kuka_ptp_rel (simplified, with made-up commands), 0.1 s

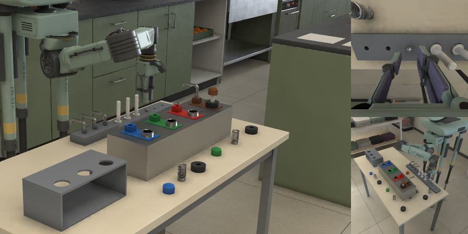R joints 15 109 -81 133 -70 84 119, 420 277 81, 0 0 -100, 0 -100 0, 32. Torso joints 597. Base. Camera 1713 -1509 753, -51 80 -32, 83 56 5

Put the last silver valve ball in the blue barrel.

; hold
